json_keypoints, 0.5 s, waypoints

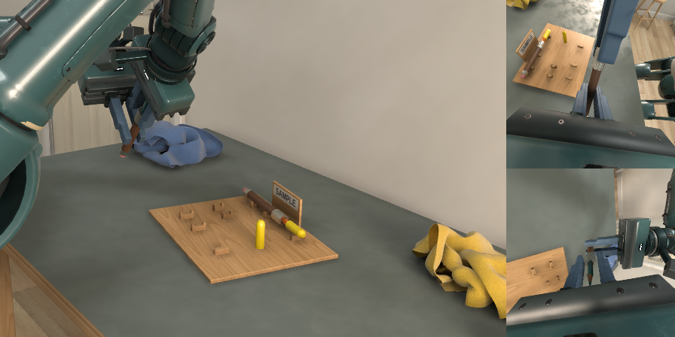R 378 131 963, 0 71 -70, -12 70 71, 24. L 381 179 915, 0 -71 -71, -100 1 0, 13. Base. Camera 3 -805 1226, 49 81 -33, 86 -51 3
{"right": {"points": [378.5, 45.7, 1047.0, 380.9, 115.7, 947.1, 375.5, 146.6, 978.4]}, "left": {"points": [382.0, 263.8, 999.5, 365.0, 179.1, 914.6, 397.8, 178.8, 914.7]}, "base": [0.0, 0.0, 0.000]}

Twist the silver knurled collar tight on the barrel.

{"right": {"points": [376.5, 46.0, 1047.8, 398.4, 127.3, 959.5, 355.5, 135.1, 967.1]}, "left": {"points": [381.9, 263.7, 999.5, 371.3, 178.9, 914.6, 391.3, 178.7, 914.7]}, "base": [-0.2, -0.2, 0.000]}
